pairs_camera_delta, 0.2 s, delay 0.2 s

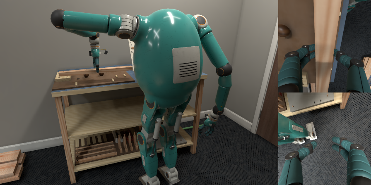R 488 310 1438, -24 81 54, 95 10 29, 39, tips 0 -29 145, 12 28 147, -12 28 147. L -292 -159 1326, 1 93 37, 30 35 -89, 38, tips 0 28 145, 12 -28 146, -12 -28 147. Base. Camera 1237, -1 -93 -37

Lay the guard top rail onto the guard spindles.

R: position x=+0 y=+0 z=+0 grip=+1 thumb thumb_x=+0 thumb_y=+0 thumb_z=+0 index index_x=+0 index_y=+0 index_z=+0 middle middle_x=+0 middle_y=+0 middle_z=+0 | L: position x=+69 y=-90 z=-7 rotation rx=-0.1 ry=+0.5 rz=+0.2 grip=-15 thumb thumb_x=+0 thumb_y=-33 thumb_z=-16 index index_x=+0 index_y=+28 index_z=-10 middle middle_x=+0 middle_y=+28 middle_z=-10 | base forward=+0 left=+0 turn_left=+0.0
